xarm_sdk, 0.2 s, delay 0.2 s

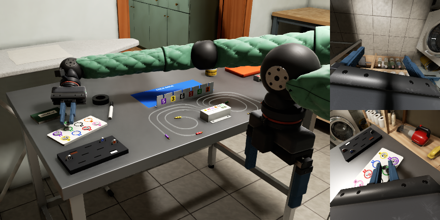R 1023 -552 39, 28 78 -56, 94 -33 1, 19. L 745 95 167, 0 0 -100, 0 100 0, 110. Camera 1123 461 546, -37 -82 -44, -91 41 0
right.set_servo_cartesian([1022.7, -551.7, 39.2, 178.6, -56.3, 71.9])
right.set_gripper_position(148)
left.set_servo_cartesian([745.5, 95.3, 167.4, 179.8, -0.1, -180.0])
left.set_gripper_position(850)

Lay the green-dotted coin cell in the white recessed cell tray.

right.set_servo_cartesian([1022.1, -554.9, 31.3, 180.2, -60.0, 68.6])
right.set_gripper_position(125)
left.set_servo_cartesian([745.0, 95.5, 167.7, 179.9, 0.0, -180.0])
